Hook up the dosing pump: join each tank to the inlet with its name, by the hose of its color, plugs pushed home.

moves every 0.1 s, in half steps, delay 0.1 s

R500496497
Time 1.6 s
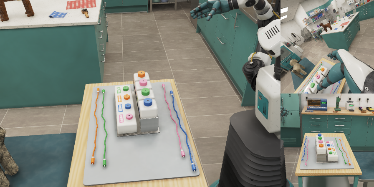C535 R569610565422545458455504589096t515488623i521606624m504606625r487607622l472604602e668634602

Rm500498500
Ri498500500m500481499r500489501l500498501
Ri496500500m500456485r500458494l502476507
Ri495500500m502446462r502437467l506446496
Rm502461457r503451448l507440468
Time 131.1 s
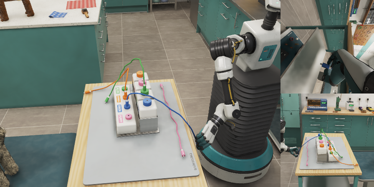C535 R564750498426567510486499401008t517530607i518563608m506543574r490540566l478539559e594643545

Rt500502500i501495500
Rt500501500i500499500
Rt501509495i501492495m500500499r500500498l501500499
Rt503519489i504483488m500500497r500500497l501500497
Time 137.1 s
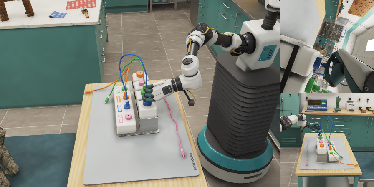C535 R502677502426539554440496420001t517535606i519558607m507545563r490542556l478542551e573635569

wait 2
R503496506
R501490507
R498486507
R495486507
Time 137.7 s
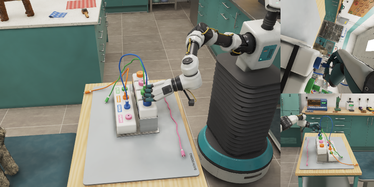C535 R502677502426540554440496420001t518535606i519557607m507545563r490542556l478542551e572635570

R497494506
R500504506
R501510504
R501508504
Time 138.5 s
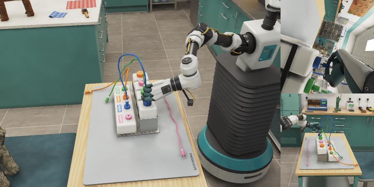C535 R501676502425539554440495420001t517535605i519558607m507545563r490542556l478542551e572635570

hold
hold
hold
R503500506
R503494506
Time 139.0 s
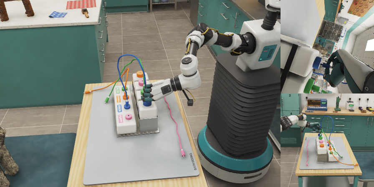C535 R501676502426539554440495420001t516535605i519558607m507545563r490542556l478542551e572635570

R505494506499500501500
R508494503496500504500
R508498503496500504500
R504502504
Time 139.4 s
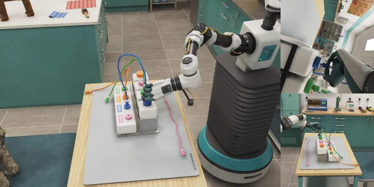C535 R501676502425539554440494420001t517535606i519557607m507545563r490542556l478542551e572635571

R503506506
R501508504t505523486i506476481r500501500
R501508504
hold
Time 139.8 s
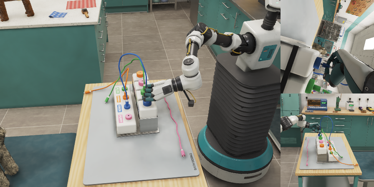C535 R502677502425539553440492420001t517535606i519557607m507545563r490543556l478542551e572635570

hold
hold
hold
hold
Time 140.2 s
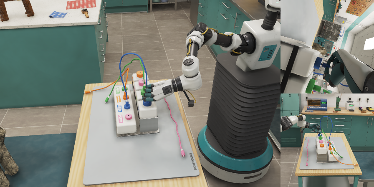C535 R502677502425539553440492420001t518535605i519557607m507545563r490543556l478542551e572635570

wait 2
R501506504
R501510504
R501512504
R501512504
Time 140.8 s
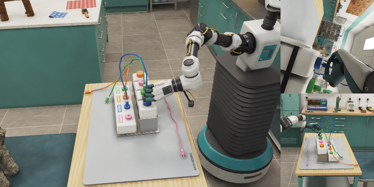C535 R502677502425539553440492420001t517535605i519557607m507545563r490543556l478542551e572635570

R500514503
R500516503
R501518504
R500520506
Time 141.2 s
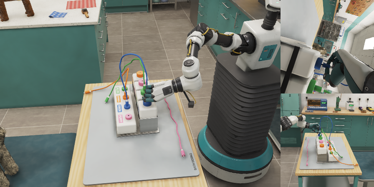C535 R502678502425539553440492421001t517535605i519557607m507545563r490543556l478542551e572636569

R500522506
R500518506t504524484i505477483
hold
hold
hold
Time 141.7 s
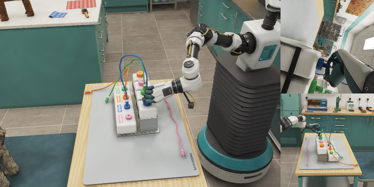C535 R502679502425539553440491421001t516536605i519558607m507545563r490543556l478542551e572636569

R501512504
R501508504t504518489i504481488
R500504506t501506497i501492497
Rt500499500i500501500
R500502506t500497500i500502500
Rt500495500i500503499
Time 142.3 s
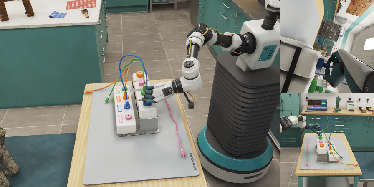C535 R502679502425539553440492420003t515534605i518560608m507545563r490543556l478542551e572636570

R503498503t501493502i499505500m500499505r500498503l501498503
R508492500t502492502i499507500m500498507r500497504l500499503
R522484491t501497500i499504500m500498507r500498507l501498506
R533478483i500502500m500500506l500499503
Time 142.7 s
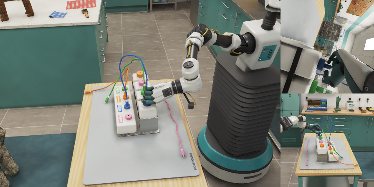C535 R502679501425539553440493420014t517526607i517566607m507544568r490541560l478541553e572636570

R544474474m500500504r500500504
R548472470t501501500m500500503l500500502
R544474474r500500502
R533480483
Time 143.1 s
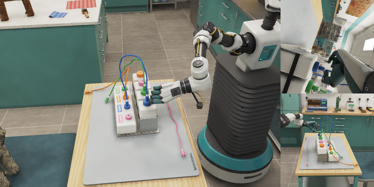C535 R511675495425539553440493420013t517527606i518567607m507543573r490540565l478540557e579632564

R519488494l501500501
Rl501500501
hold
Rl500499501
hold
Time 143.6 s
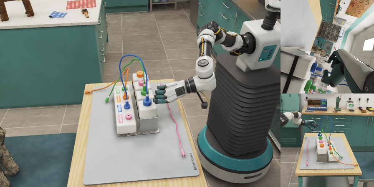C535 R514673493425539553440493420013t518527606i518567607m507543574r490540566l479540559e582630562

R514498509497502497500
R533500521496506493500
R558504537492512488500
R577508549488516484500
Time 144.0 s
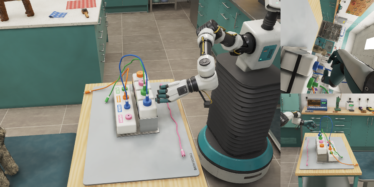C535 R518674496428543554438493422013t518527606i518567607m507543574r490540566l478539559e582629563

R588508555485518481500
R589508557485518481500
R592510557484520482500
R589510557485520484500
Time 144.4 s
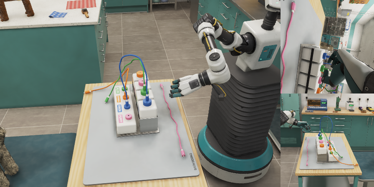C535 R536677507441557557428494431013t518527606i518567607m507543574r490540566l478539559e579624571

R591510558485520484500
R591510561485520484500
R589510559485520484500
R588510561484520485500
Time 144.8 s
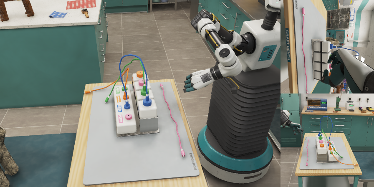C535 R555680519455569557419496442013t518527606i518567607m507543574r490540566l478539559e577621578

R586508559484522485500
R582508558484520485500
R571506552488518487500
R555504542491514490500
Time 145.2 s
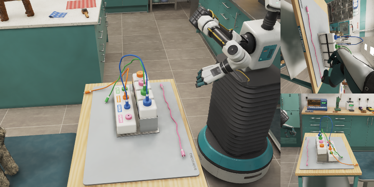C535 R572683530470579553412498453013t518527606i518567607m507543574r490540566l478539559e575619583

R537502529493512493500
hold
hold
hold
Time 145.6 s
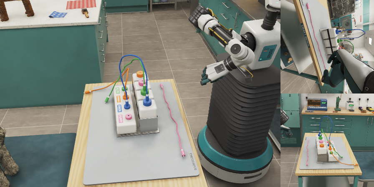C535 R579684535477582552409500459013t518527606i518567607m507543574r490540566l478539559e575619586

hold
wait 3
R503498500
hold
R501496501
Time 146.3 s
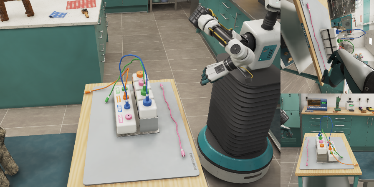C535 R579684535477582552409500459013t518527606i518567607m507543574r490540566l478539559e575619585

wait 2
B500500499
B496496493
B490490483
B482483471
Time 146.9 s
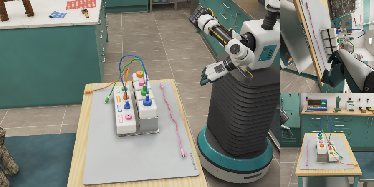C535 R578684535477582552408500460013t518527606i518567607m507543574r490540566l478539559e574619586

B475477460
B471473453
B469471449
B469472450
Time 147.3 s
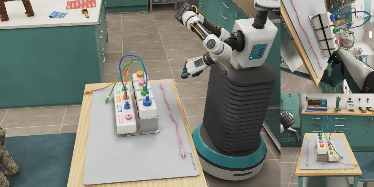C535 R555684554483582554405501470013t518527606i518567607m507543574r490540566l478539559e556620606

B471474453
B476478460
B482483470
B489489481
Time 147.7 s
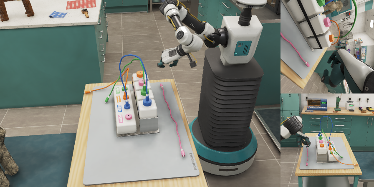C535 R530684582491582556401501484013t518527606i518567607m507543574r490540566l478539559e540618631

hold
hold
hold
hold
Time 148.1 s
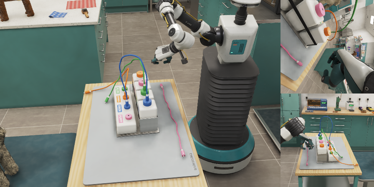C535 R525684588493582556401500487013t518527606i518567607m507543574r490540566l478539559e537618638

hold
hold
hold
hold
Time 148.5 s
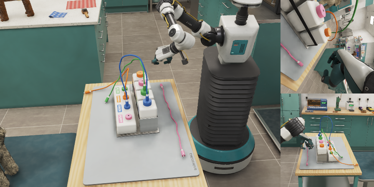C535 R525684588493582556401500487013t518527606i518567607m507543574r490540566l478539559e536619638

R506518497
R507542496500498500500
R507568496501498501500
R506582497
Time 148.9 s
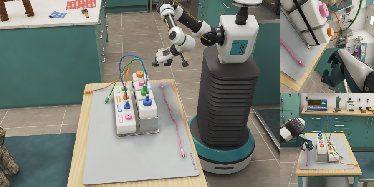C535 R526689587493582557401500487013t518527606i518567607m507543574r490540566l478539559e536620636

R506586497
R504578499
R504560502
R503544503
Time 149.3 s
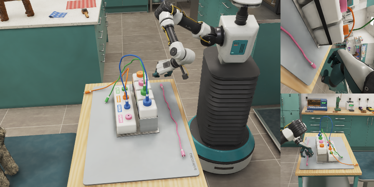C535 R526706587492582557401500486013t518527606i518567607m507543574r490540566l478539559e534625628

R501522501
hold
hold
hold
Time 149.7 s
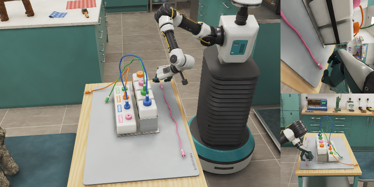C535 R526712587492582557401500486013t518527606i518567607m507543574r490540566l478539559e534627625

R503496503
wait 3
R501504501
R501512501500498500500
R503520503
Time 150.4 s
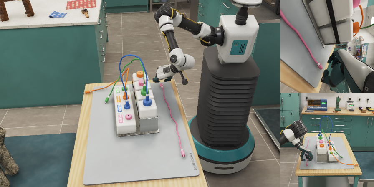C535 R527713587492582557401500486013t518527606i518567607m507543574r490540566l478539559e534627625

R501526504
R501528504
R501524501
R503518500
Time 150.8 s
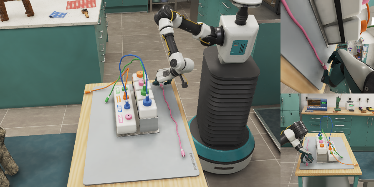C535 R526719587492582557401500485013t518527606i518567607m507543574r490540566l478539559e533629622

R503512500
R503504503
hold
hold
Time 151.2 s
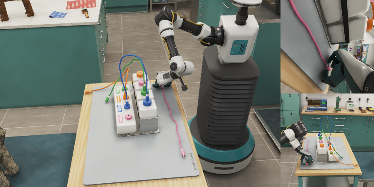C535 R526722587491582557401500485013t517527606i517567607m507543574r490540566l478539559e534629620

R501500501t500505501i500496501
hold
Ri500495500
Ri501495500
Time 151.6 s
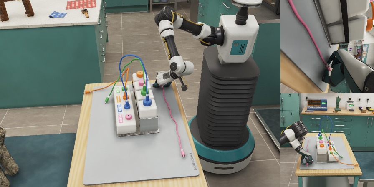C535 R526722587491582557401500485009t517530607i517566608m507543574r490540566l478539559e534629620

Ri501495500
Rt501502500i501495500
Rt501497500i501495500
Ri500494500
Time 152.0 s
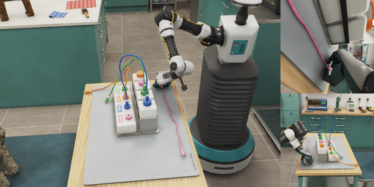C535 R526722587491582557401499485006t517532607i518563608m507543574r490540566l478539559e534629620

Rt500497500
Ri501494500
hold
Ri501494500
